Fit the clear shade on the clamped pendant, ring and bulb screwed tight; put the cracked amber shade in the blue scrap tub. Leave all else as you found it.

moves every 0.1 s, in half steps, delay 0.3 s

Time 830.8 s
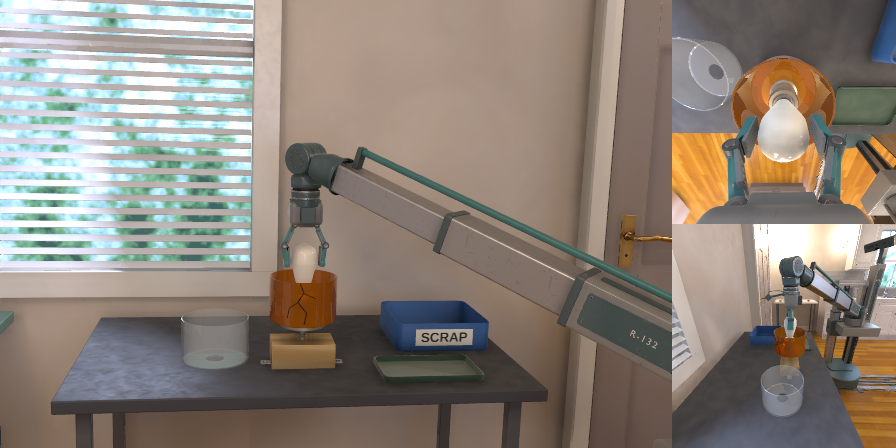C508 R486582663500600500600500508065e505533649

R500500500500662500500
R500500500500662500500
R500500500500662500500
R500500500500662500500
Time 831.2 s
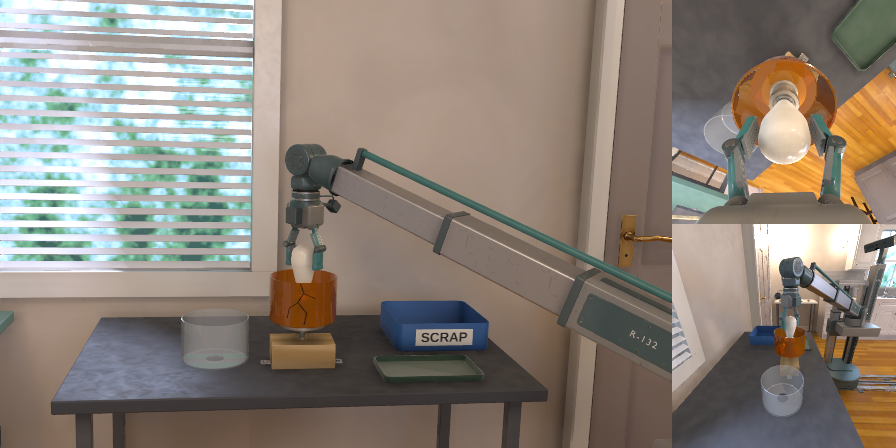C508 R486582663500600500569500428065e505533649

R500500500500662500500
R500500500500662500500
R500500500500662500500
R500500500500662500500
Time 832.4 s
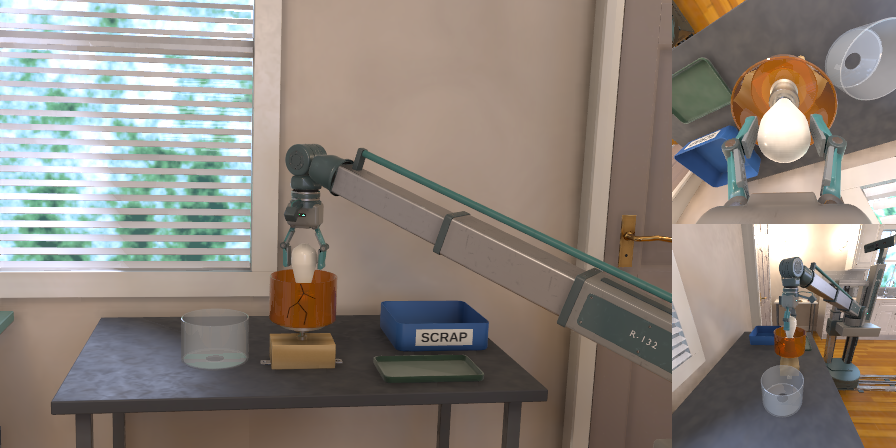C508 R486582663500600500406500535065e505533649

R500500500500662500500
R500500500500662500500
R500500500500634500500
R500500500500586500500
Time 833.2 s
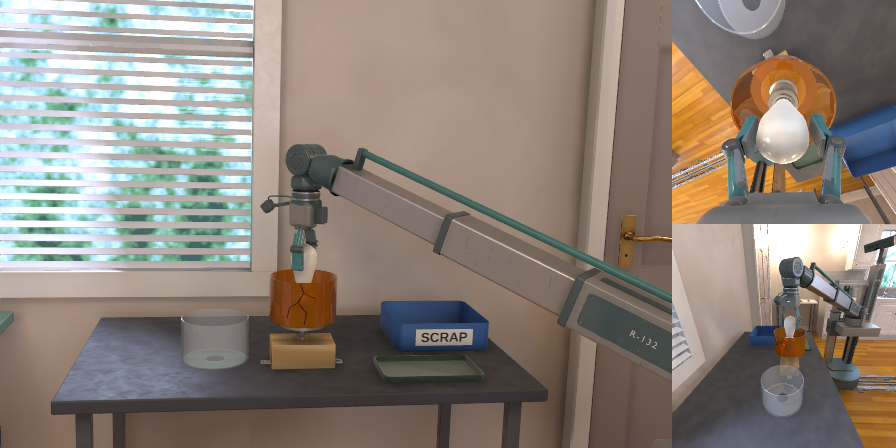C508 R486582663500600500535500593065e505533649

hold
hold
R501502502500500500492
hold
hold
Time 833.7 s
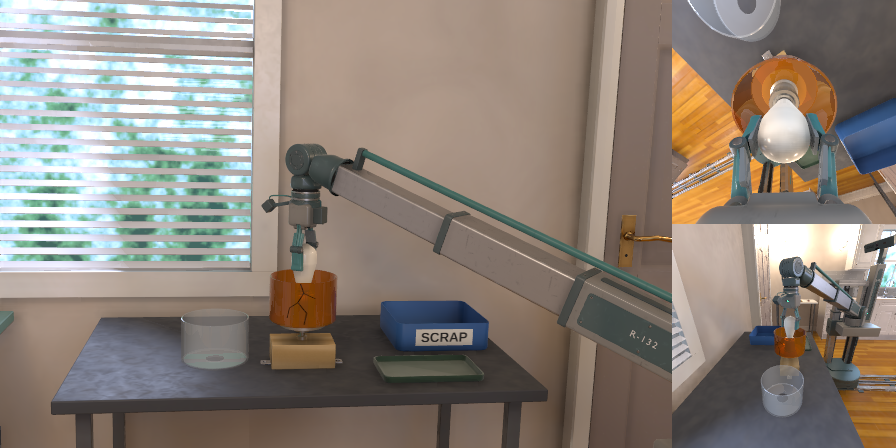C508 R486582663500600500539500592054e505533649

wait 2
R501498502500452500500
R501496502500402500500
R501494502500362500500
R501492502500344500500
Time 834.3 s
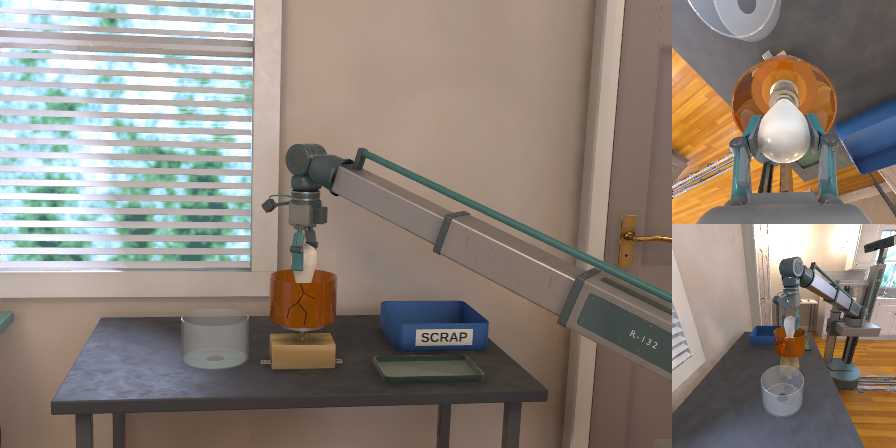C508 R486582663500600500539500592054e505533649

R501492502500338500500
R501492502500338500500
R501492502500338500500
R501492502500336500500
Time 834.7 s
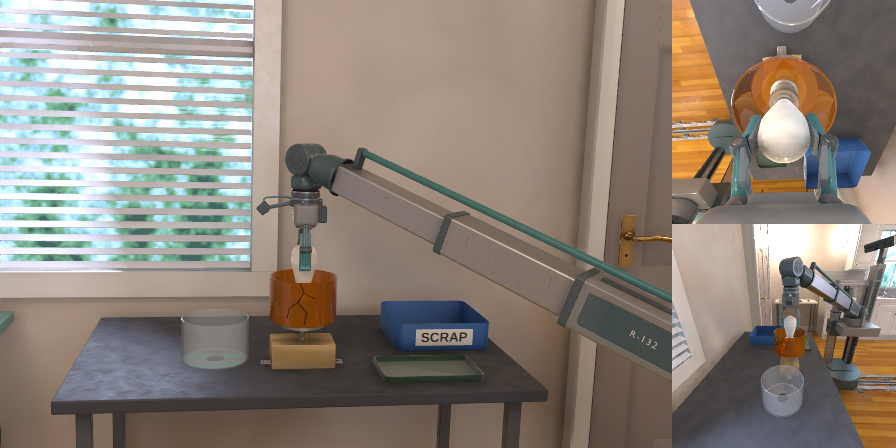C508 R486582663500600500479500598054e505533649

R501492502500336500500
R501492502500336500500
R501492502500336500500
R501492502500336500500
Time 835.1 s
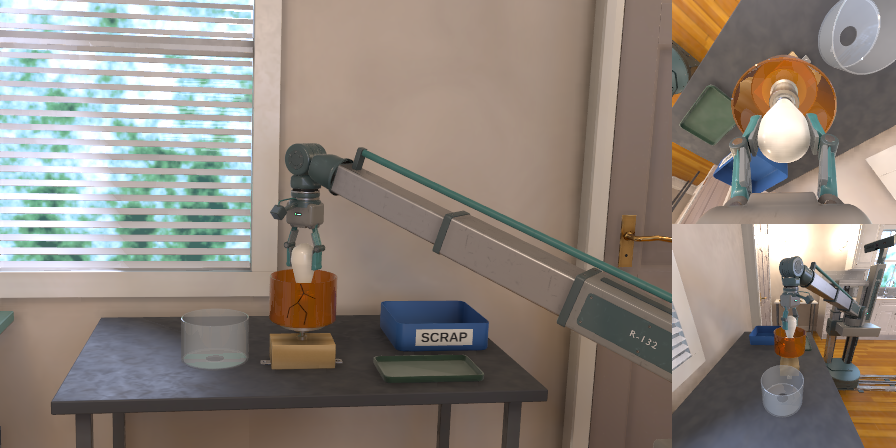C508 R486582663500600500411500545054e505533649

R501492502500336500500
R501492502500336500500
R501492502500336500500
R501492502500336500500
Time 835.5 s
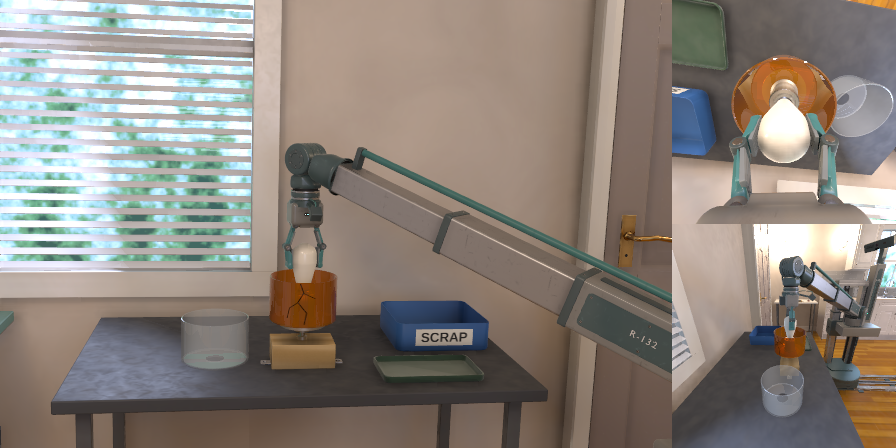C508 R486582663500600500409500458054e505533649

R501492502498338501500
R501492502498338501500
R501492502498336501500
R501492502500336500500
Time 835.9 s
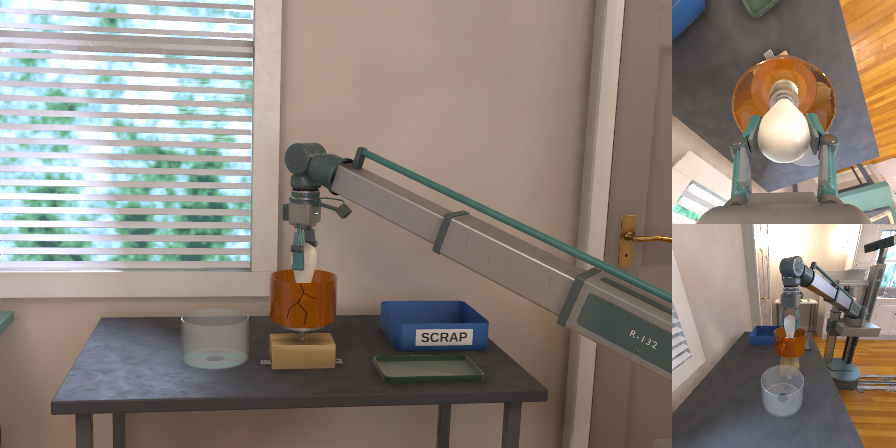C508 R486582663500600500477500403054e505533649

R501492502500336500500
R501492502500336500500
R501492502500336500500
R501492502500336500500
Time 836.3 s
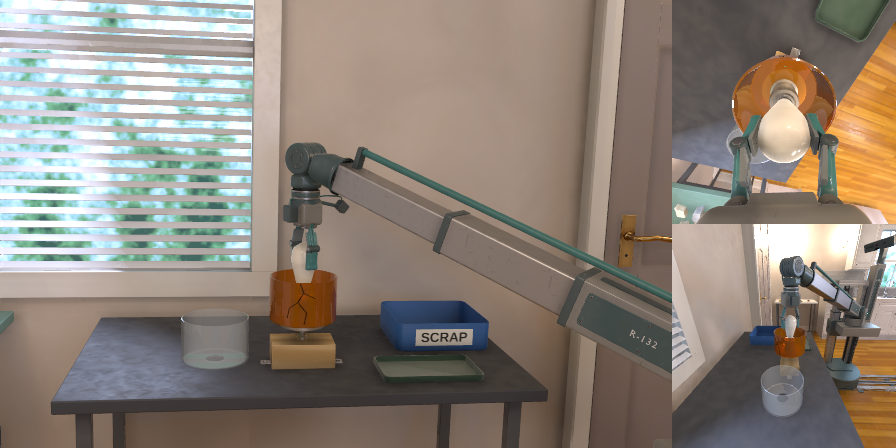C508 R486582663500600500561500421054e505533649

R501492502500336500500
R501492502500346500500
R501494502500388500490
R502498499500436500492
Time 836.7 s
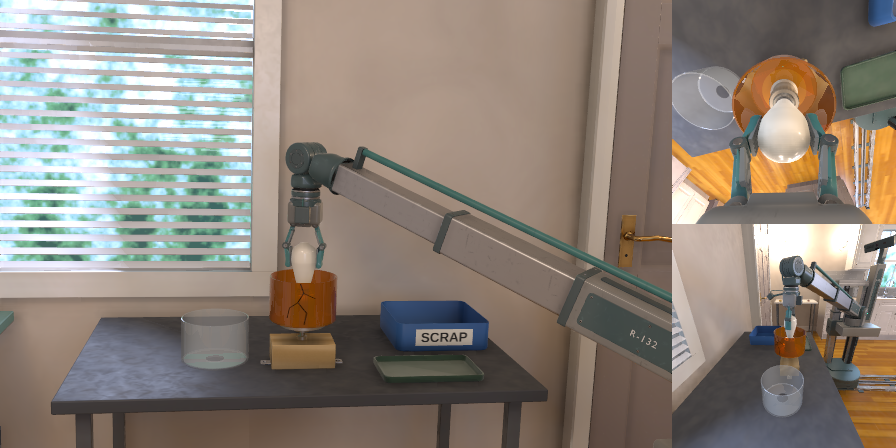C508 R486582663500600500600500499054e505533649

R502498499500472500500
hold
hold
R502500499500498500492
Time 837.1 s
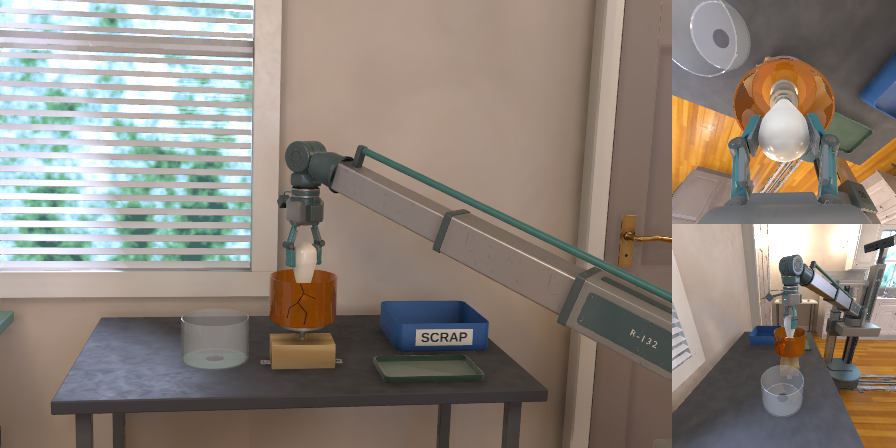C508 R485581663500600500579500562055e505532649

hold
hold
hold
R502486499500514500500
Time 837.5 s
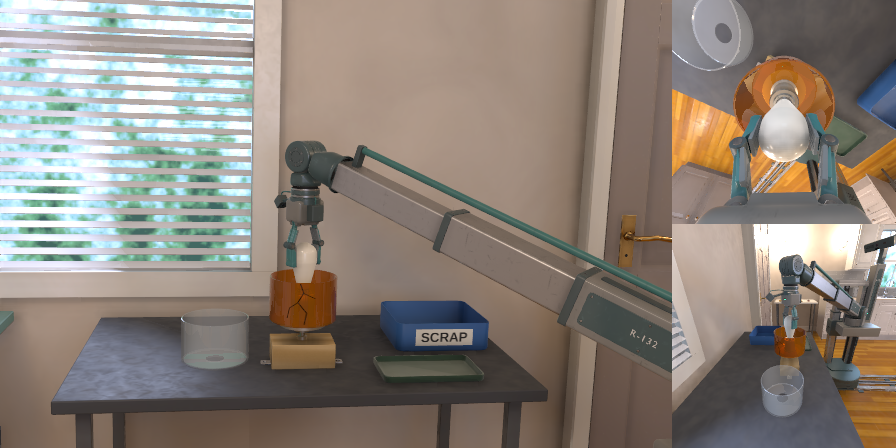C508 R485581663500600500576500565054e505532649

R502472499500532500500
R502440499500564500500
R504408498500590500500
R508380498501614502500
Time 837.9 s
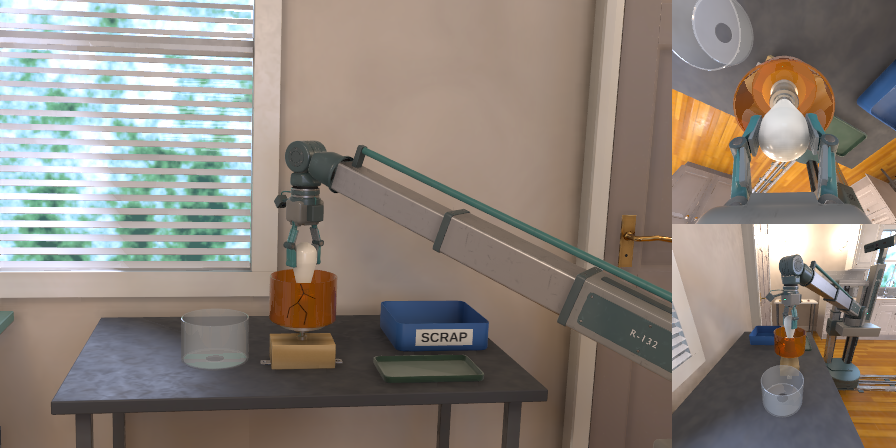C508 R485581663500600500576500565054e505532649

R519366497501628506490
R507492496500502500490
R507492496500502500490
hold
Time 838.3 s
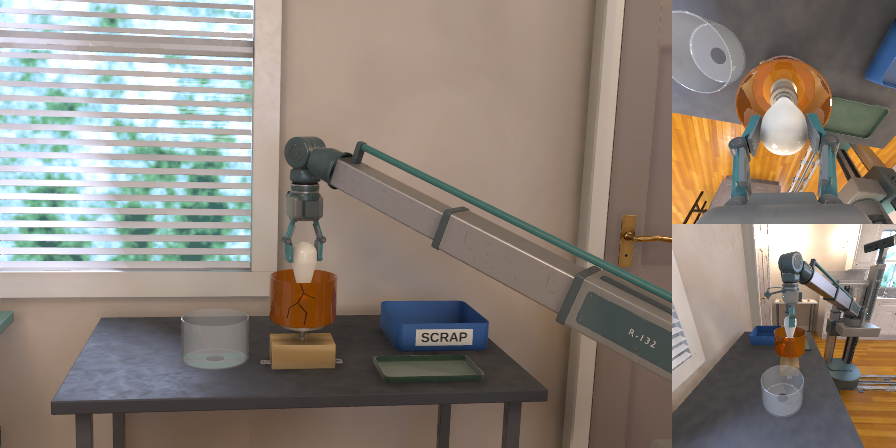C508 R485579663500600500592500540055e505529649

hold
hold
R504494495
R504496495
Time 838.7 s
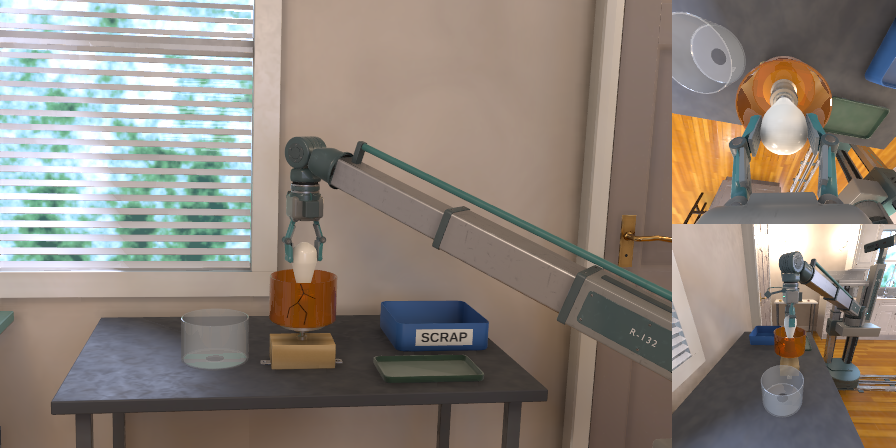C508 R485579663500600500592500539055e505530649

R503498496
R504500498
R502500499
R502502499
R502502499500500500510
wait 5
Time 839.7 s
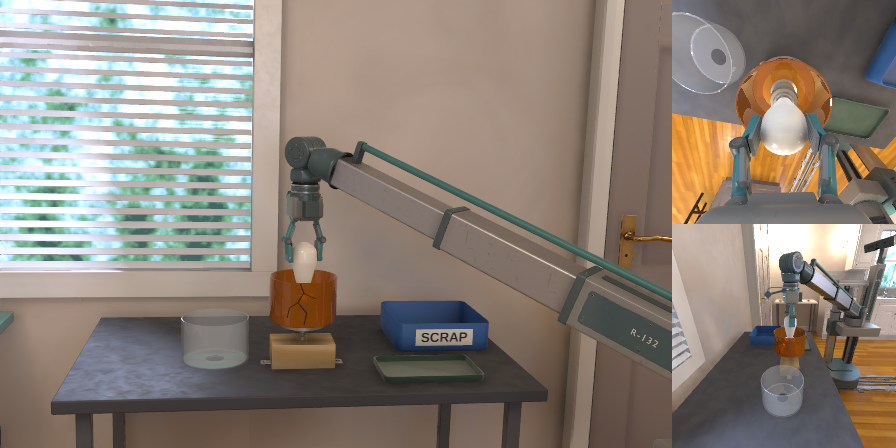C508 R485579663500600500592500539055e504530649

R500504500498516501500
R499506498498560501500
R499510498498604501500
R501512497500634500500
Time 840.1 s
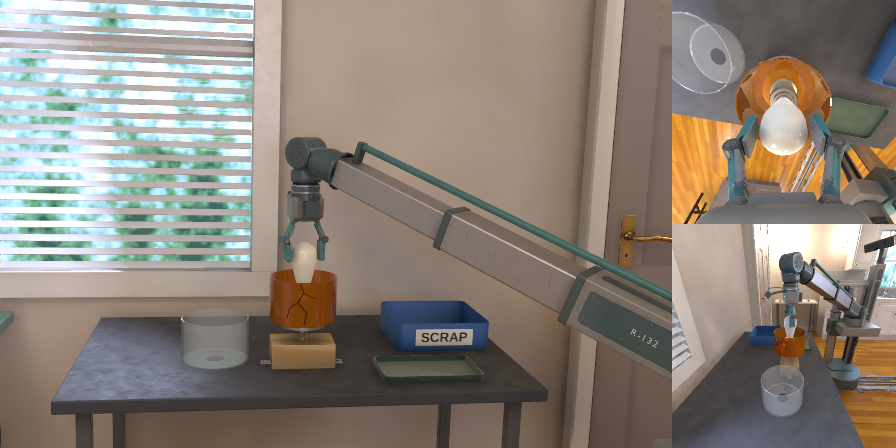C508 R486579663500600500592500539065e505530649

R502514499500646500500
R502514499500650500500
R502512499500652500500
R500508500500654500500
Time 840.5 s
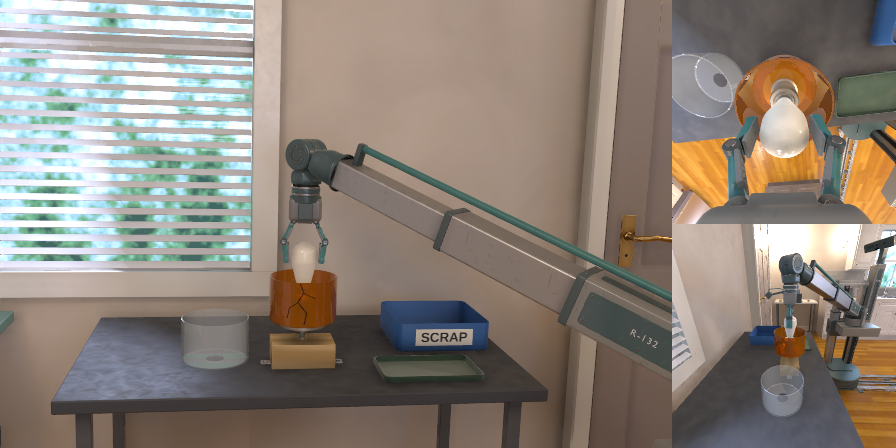C508 R485580663500600500600500495065e505531649

R500504500500654500500
R500502500500654500500
R500500500500652500500
R500500500500652500500
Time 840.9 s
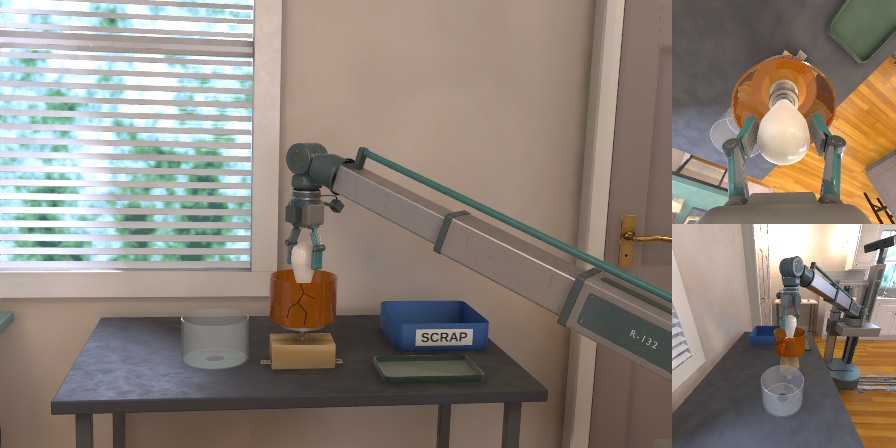C508 R486582663499600500563500422065e505533649

R500500500500652500500
R500500500500652500500
R500500500500654500500
R500500500500654500500
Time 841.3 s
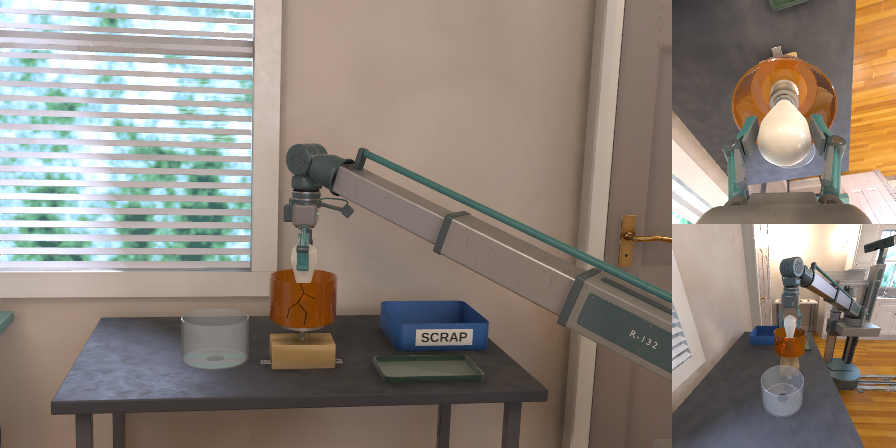C508 R486582663500600501483500401065e505533649

R500500500500654500500
R500500500500652500500
R500500500500652500500
R500500500500652500500
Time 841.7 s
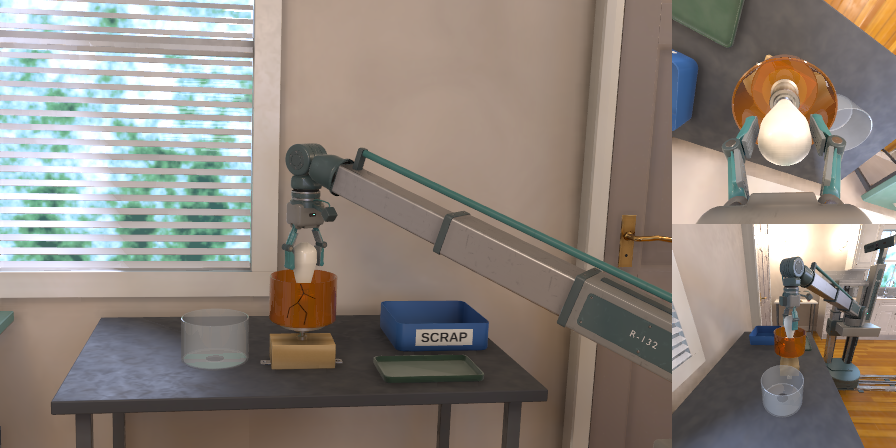C508 R486582663500600501415500447065e505533649

R500500500500652500500
R500500500500654500500
R500500500500654500500
R500500500500654500500
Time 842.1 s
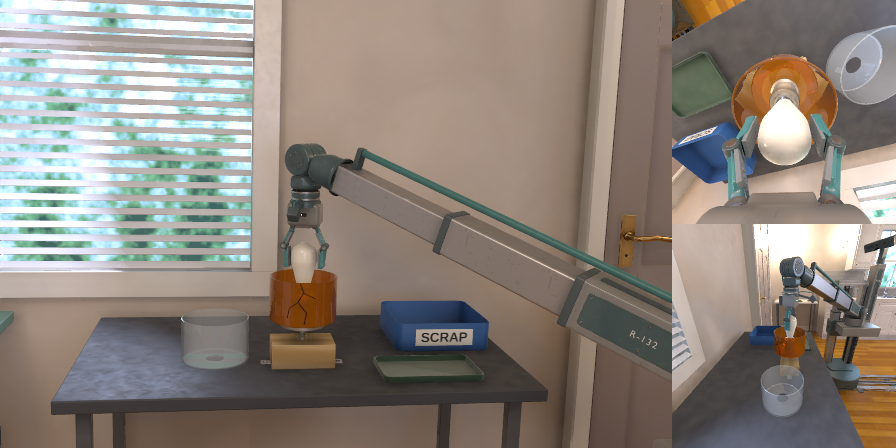C508 R486582663501600500404500529065e505533649

R500500500500652500500
R500500500500652500500
R500500500500634500500
R500500500500592500500
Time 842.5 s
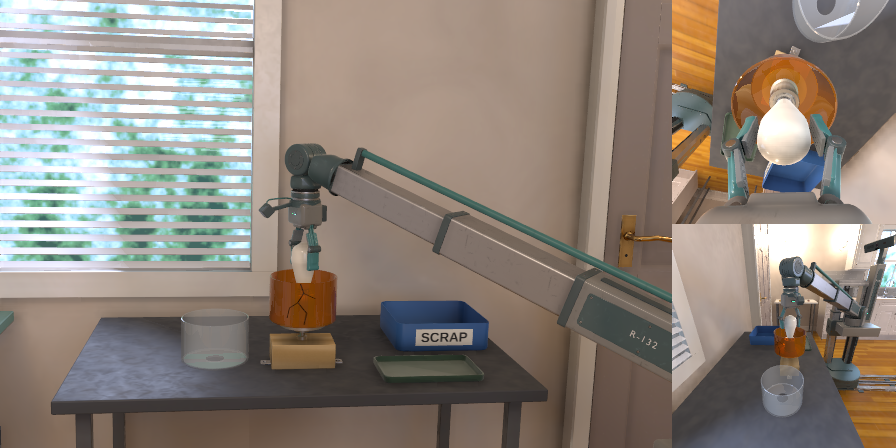C508 R486582663501600500459500591065e505533649

R500500500500548500484
hold
hold
hold
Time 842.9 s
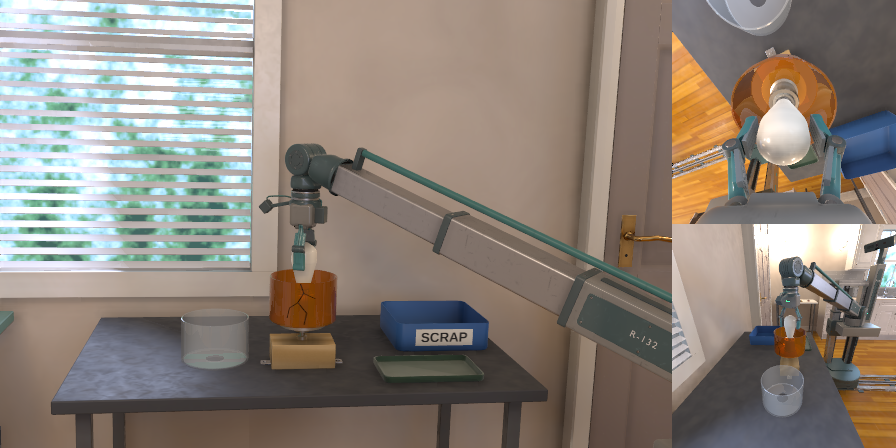C508 R486582663500600499531500595065e505533649

hold
hold
hold
R500500500502500499492
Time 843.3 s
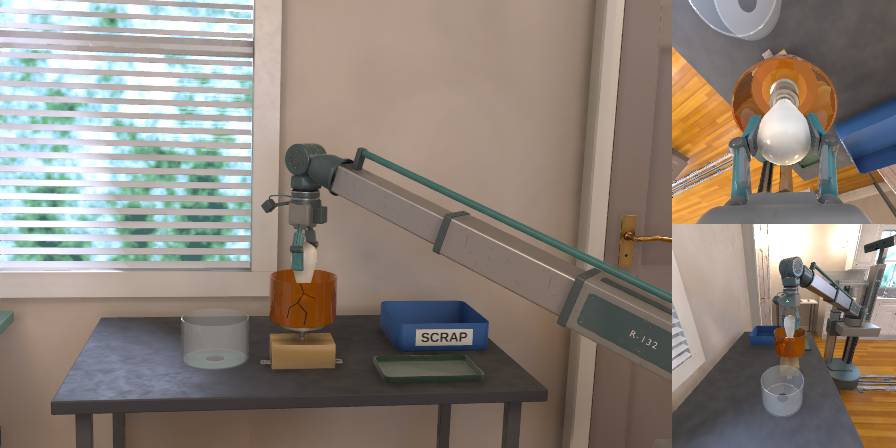C508 R486582663500600499539501592055e505533649

hold
hold
hold
hold
hold
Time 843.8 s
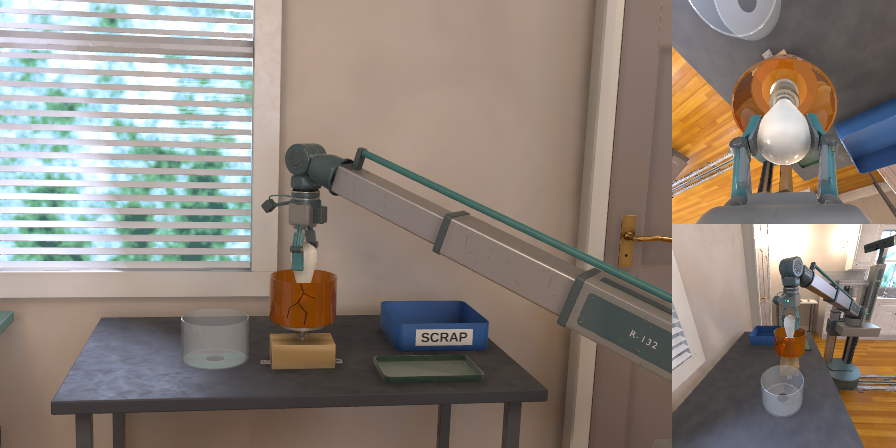C508 R486582663500600499539500592054e505533649

R501498502500452500500
R501496502500402500500
R500496500500362500500
R500494500500346500500
R500494500501340502500
R500494500501338502500
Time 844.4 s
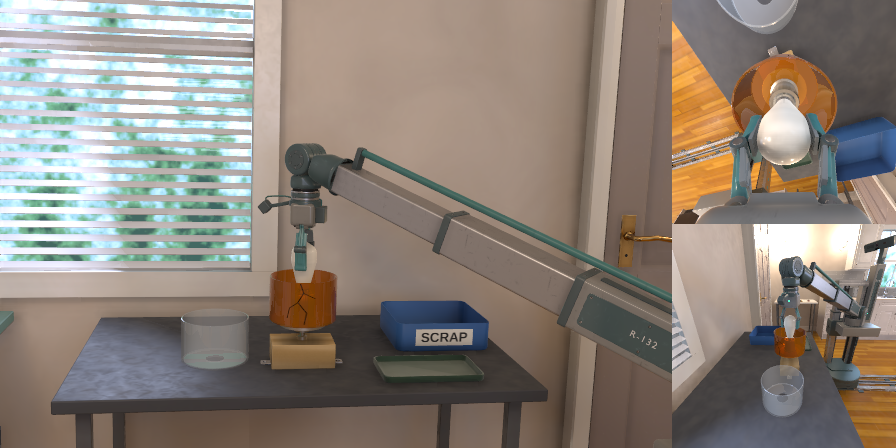C508 R486582663501600499509501600054e505533649

R500494500501338502500
R500494500501338502500
R500494500501338502500
R500494500501338502500
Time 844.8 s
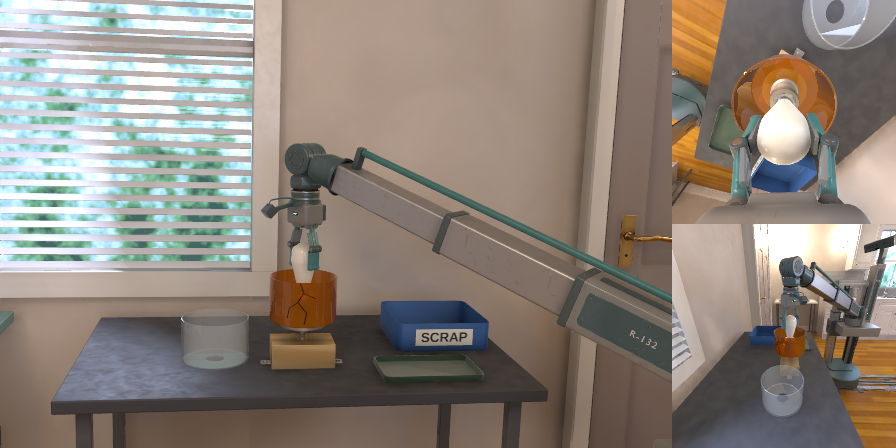C508 R486582663501600500429500571054e505533649

R502494499500338500500
R502494499500338500500
R502494499498338501500
R502494499498338501500
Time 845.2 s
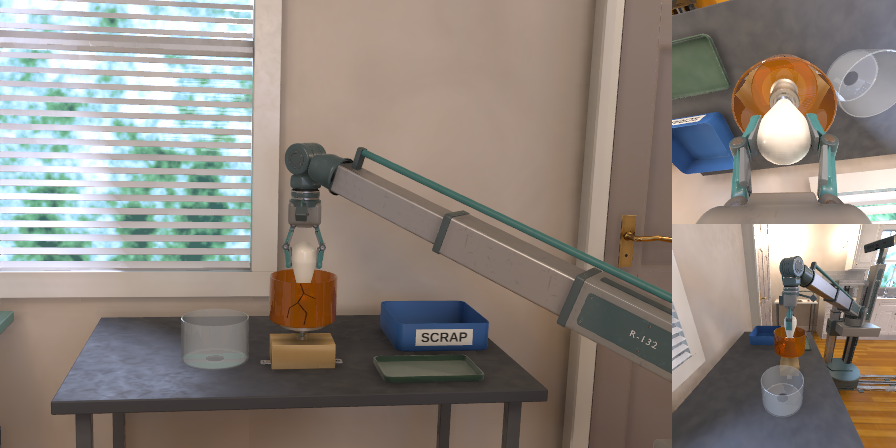C508 R486582663500600501401500489054e505533649

R502494499498338501500
R502494499498338501500
R502494499498338501500
R502494499498338501500
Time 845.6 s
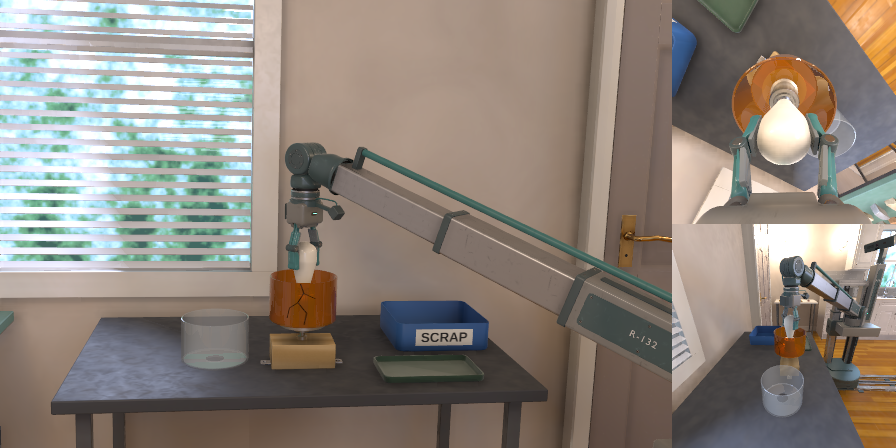C508 R485582663500600501447501415054e505533649

R502494499498338501500
R503494501498338501500
R503494501499338498500
R503494501499338498500
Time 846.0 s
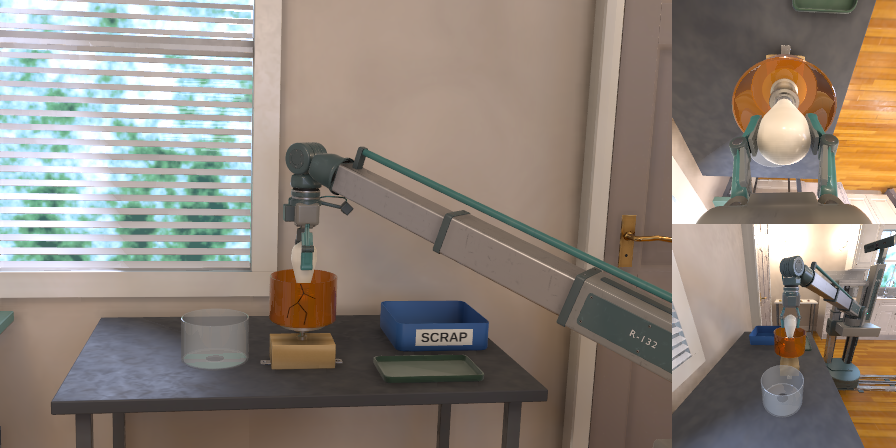C508 R485582663499600500533501406054e505533649

R503494501499338498500
R501494502499338498500
R500498500500338500500
R500500500500348500500
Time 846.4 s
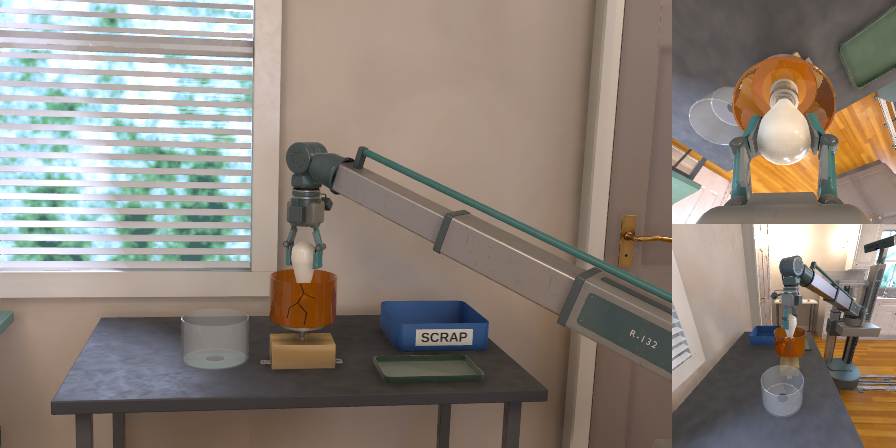C508 R486581663499600500594500467054e505532649

R499500498500388500500
R500500500500436500500
hold
hold
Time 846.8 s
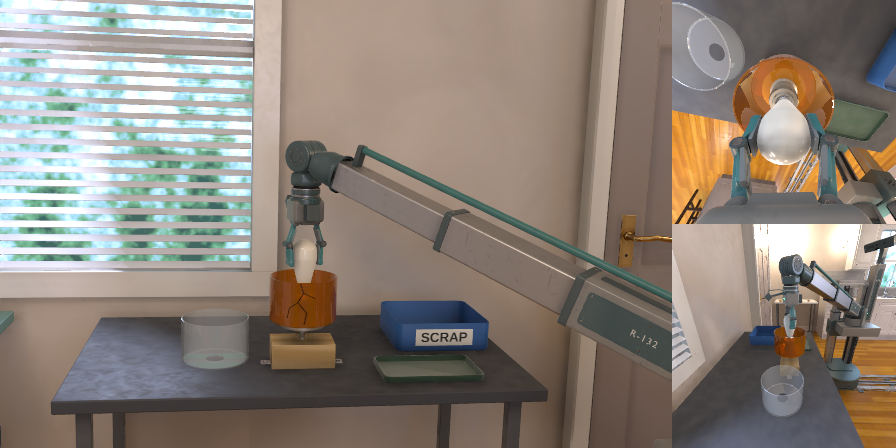C508 R486581663500600499586500551054e505532649

hold
hold
hold
R500488500500514500500
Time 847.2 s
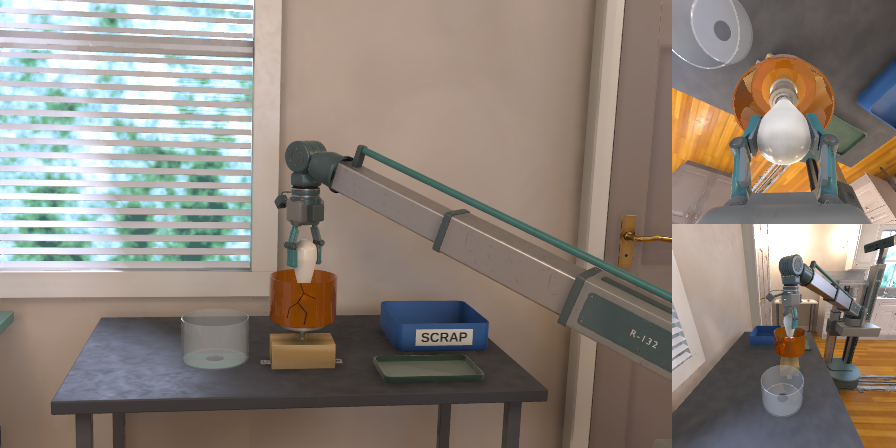C508 R486581663500600499575500566054e505532649

R500472500500532500500
R500444500500562500500
R502420499500590500500
R506408499501612502500
R515410499500626504500
